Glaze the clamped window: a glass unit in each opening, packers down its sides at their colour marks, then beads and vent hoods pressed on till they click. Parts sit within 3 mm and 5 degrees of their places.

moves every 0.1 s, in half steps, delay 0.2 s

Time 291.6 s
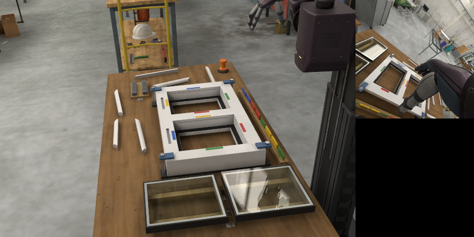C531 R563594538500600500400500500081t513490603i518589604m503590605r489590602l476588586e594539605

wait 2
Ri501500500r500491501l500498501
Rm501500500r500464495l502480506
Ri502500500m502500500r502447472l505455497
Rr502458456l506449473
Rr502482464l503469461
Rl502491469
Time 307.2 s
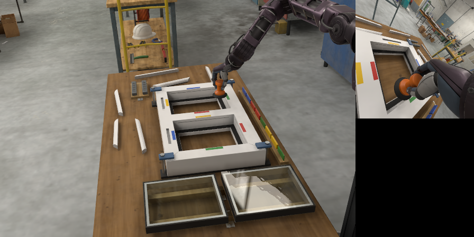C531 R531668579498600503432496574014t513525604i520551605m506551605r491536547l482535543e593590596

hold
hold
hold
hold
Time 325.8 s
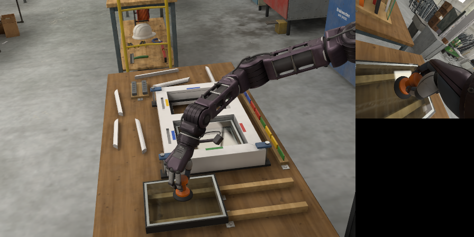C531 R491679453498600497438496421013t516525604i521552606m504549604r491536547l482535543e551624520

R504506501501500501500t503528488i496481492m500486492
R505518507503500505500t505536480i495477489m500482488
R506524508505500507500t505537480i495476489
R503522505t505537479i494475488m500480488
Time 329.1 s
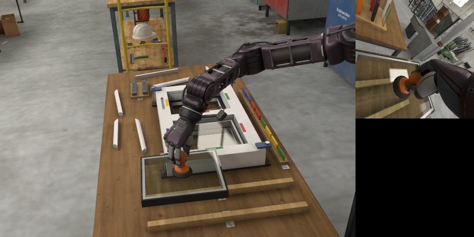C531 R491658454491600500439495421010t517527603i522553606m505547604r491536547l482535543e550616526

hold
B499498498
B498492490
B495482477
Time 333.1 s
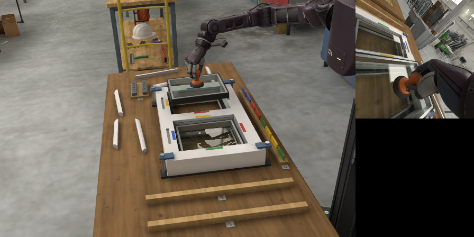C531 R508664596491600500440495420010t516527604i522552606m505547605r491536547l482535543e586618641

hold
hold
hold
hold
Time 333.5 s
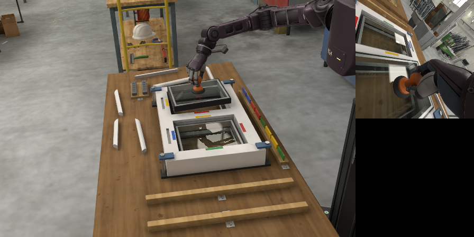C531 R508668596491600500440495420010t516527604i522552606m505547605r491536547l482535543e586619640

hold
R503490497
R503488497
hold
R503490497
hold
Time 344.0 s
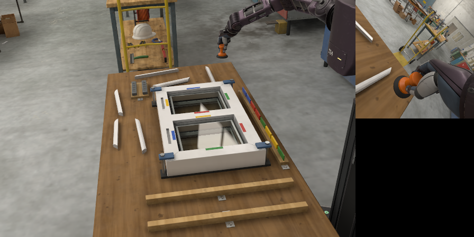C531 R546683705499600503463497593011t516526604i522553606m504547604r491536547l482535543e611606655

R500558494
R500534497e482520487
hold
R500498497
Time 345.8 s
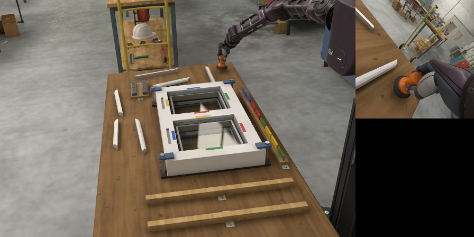C531 R546684704499600502462498592011t516526604i522553606m504547604r491536547l482535543e608609654

R481404435496466499500
R467444401499446499500
R460480382499436499500t502518494m500491495
R459494378500434500500
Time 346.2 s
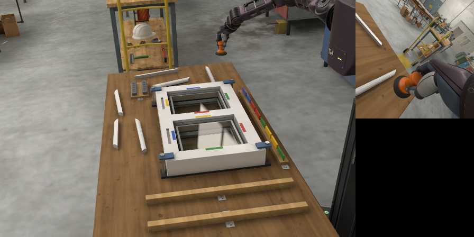C531 R542668694500600501444499583011t516526604i522553606m504547604r491536547l482535543e616598657

R459500378500434500500
R459500375500434500500
R457500374497432500500
R459500375497434500500
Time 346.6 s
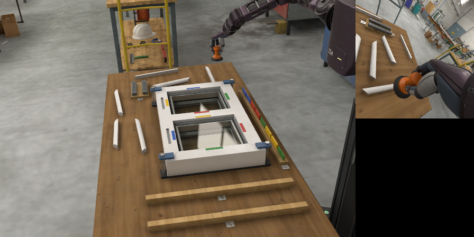C531 R534668670500600501414499550011t517526604i521553606m504546603r491536547l482535543e617597657

R459500378500434500500
R460500379500434500500
R459500378500434500500
R459498378500434500500
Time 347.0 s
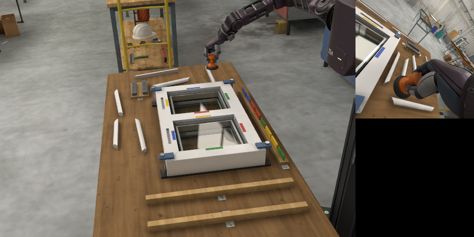C531 R525668643500600501400500501011t517526604i521553606m504546603r491536547l482535543e612601656

R460498379500434500500
R460498379500434500500
R460500379500434500500e428538463
R460500379500434500500
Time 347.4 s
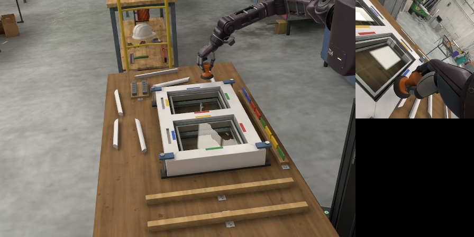C531 R517668620500600501409500458011t517526604i521553606m504546603r491536547l482535543e601610651

R460512382500436500500
R467530393500442500500
R477546426499460501500
R489550464499480501500
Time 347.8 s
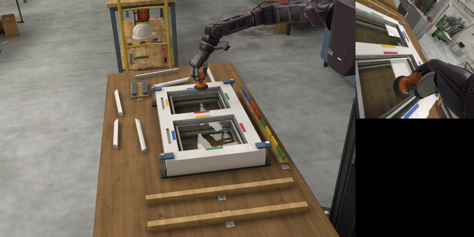C531 R510671600500600500431500427011t517526604i521553606m504546603r491536547l482535543e586618641

R499536489
R503516497501498501500
hold
hold
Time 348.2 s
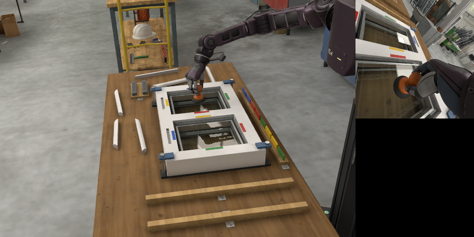C531 R508678595500600500439500421011t517526604i521553606m504546603r491536547l482535543e582622637

hold
R500504503499500507500t502529487i495479491m500488492
R500512506497500513500t503537479i494475488m500484489
R500518506498500511500t502538479i496474488
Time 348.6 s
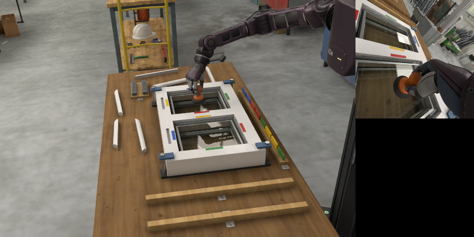C531 R508678595498600500439499421011t518526604i519554606m505545603r491536547l482535543e583623637

R503518503499500507500t498537479i498473488
R501518499t499537478i495472486m499495497
R503514497
R503510497m499496498
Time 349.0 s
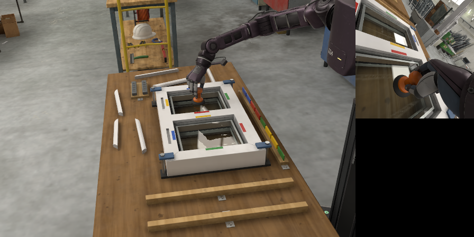C531 R508682596492600499439494421006t519528603i521554606m505539599r491536547l482535543e585625637

hold
R504502496
R504496496t498529486i496478491m499496499
R502494494501500496500t499510497i499492498m500499500
R504494493502500491500t500499500i500501500m500501500
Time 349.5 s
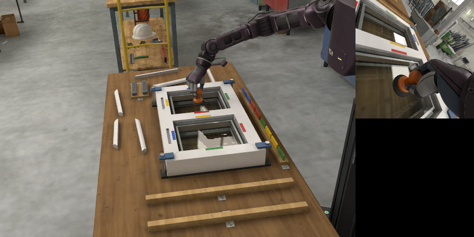C531 R508682596493600499439495421007t520527603i521554606m506539599r491536547l482535543e584625637

R505492488501500490500t500497500i499503500m501503500
R506492490501500490500t500496499i499504499m501505500
Rt496494500i499506499m503516504r500499504l501498502
Rt494495501i500504500m501521506r500499503l500499502
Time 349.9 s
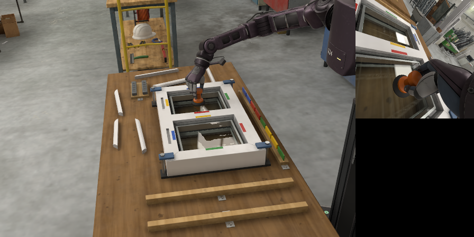C531 R508682596500600500438500422014t520523603i520558606m506541598r491536547l482535543e583624636

R504496493t495498501i500501500m501523506r500499506l500499503
Rt497500501m498515504r500500503
Rt498501500m498501501r500500503
Rt498506500i500494500r500499503l501499504
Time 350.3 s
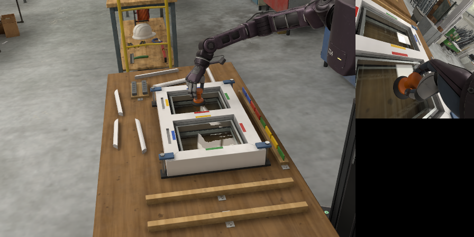C531 R508681595500600500438500421031t514519605i520560606m506565605r491535553l482534546e582624636

Rt499506500m500495500
Ri500494500m500495500
Rt500499500i500494500m500495500
Ri500499500m500495500
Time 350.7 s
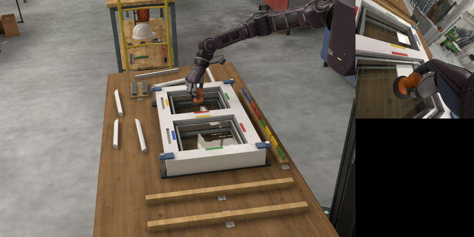C531 R508681595500600500438500421021t513523605i520555606m505559605r491534555l482533550e582624636

Rm500495500
Rm500495500
Rm500495500
Rm500495500
Rm500495500
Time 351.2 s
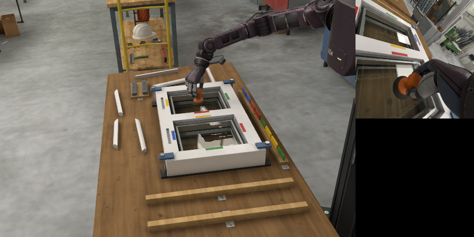C531 R508681595500600500438500421019t512522605i520555606m505552605r491534555l482533550e582624636

Rm500495500
Rt501508498i499494498m500497498
Rt502519494i498489496m499492495r500500498l500500498
Rt502523492i498487496m499490494
Rt503525490i498486495m499489494r500500497l501500498
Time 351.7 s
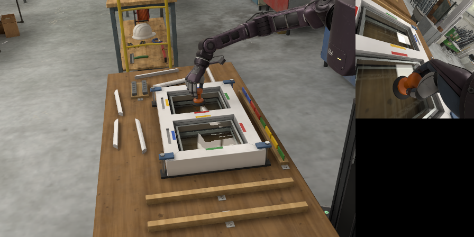C531 R508681595500600500438500421013t513525604i520553605m505547604r491534554l482533549e582624636

R503494497t503527489i497483494m499488494l501500498
R503492497r500500498
Rt504528487i497480492m501493496r500500498l500500498
R501492496t505531484i497477490r500500498l500500498
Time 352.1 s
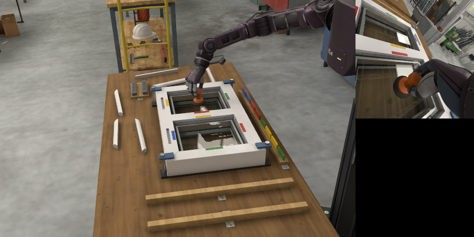C531 R508681595500600500438500421006t512528603i520554606m503539601r492533552l483533547e582624636

Rt505534481i495475488m501496498r500500498
Rt504535479i495474487m500495497r500500498l500501498
Rt504534480i498473487r500501498
R500492497503500497500
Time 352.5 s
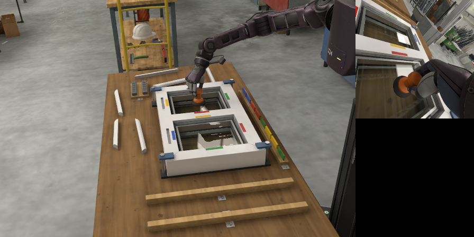C531 R508681595500600500438500422005t513529603i520554606m504539601r492533550l482533545e582624636

R497492500508500491500
R494494500509500490500m499495498r500501499l500501499
R494500500509498492500
R497504500
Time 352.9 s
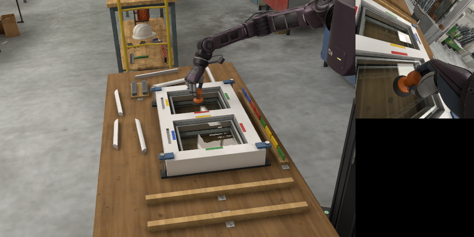C531 R507681596504600503438505422005t513529603i522554606m505539601r492534548l482534543e580624634

R500504500m500497499r500501499
R500504500503500497500t501518493i497485495m500499500
Rt500499500i500499500m500500499r500499500
Rt500497500i500502500m500502500r500499501
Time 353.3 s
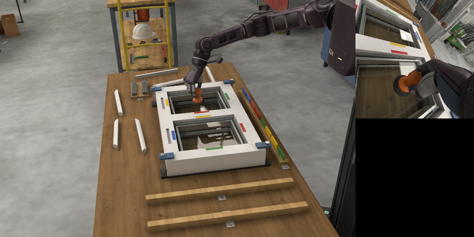C531 R507681596505600504438507422005t513529603i522555606m504539602r492535547l482535543e579624633

Rt500496500i500503500m500504500
Rt500490500i499509499m500518502r500500502l500500501
Rt500481501i499516499m500524503r500499503l501498502
Rt500487501i498509499m501521503l500498504
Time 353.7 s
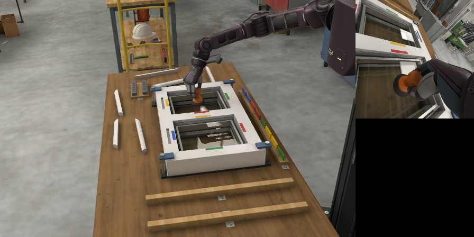C531 R507682596506600505438508422016t513524603i522560606m504545602r492534548l482535543e579624633

Rt500493501i499502500r500500505l500499503
Ri499498500m501505501
Rl500500501
R504496498497500503500r500500502l500500501
